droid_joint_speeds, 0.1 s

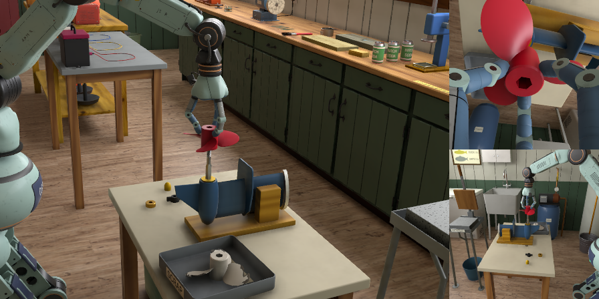R joints 19 29 78 3 65 -12, 533 -185 307, 2 0 -100, 99 -15 2, 37, tips 0 -27 146, 23 14 146, -23 13 146. Torso joints 283. Base. Camera 217 -1551 796, 24 90 -36, 97 -24 3

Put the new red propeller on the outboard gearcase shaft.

[-0.01, 0.12, 0.13, 0.00, -0.25, 0.00, 0.84, 0.000, 0.000, 0.000, 0.000, 0.000, 0.000, 0.000, 0.000, 0.000, 0.000, 0.000, 0.000, 0.00]
